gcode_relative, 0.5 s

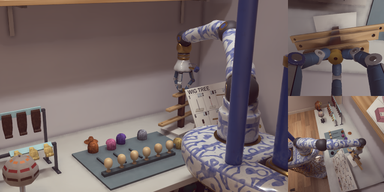R 616 -226 219, 0 0 -100, 43 90 0, 22, tips 0 -20 146, 15 11 145, -15 11 146. Base. Camera -736 963 747, 78 -55 -30, -58 -82 1

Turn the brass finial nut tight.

G91 G1 X0.0 Y0.0 Z0.0 A0.0 B0.0 C0.0 S29.4
M100 (thumb) 0.0 -3.4 0.7
M100 (index) 3.9 2.2 -0.3
M100 (middle) -3.3 2.2 -0.1
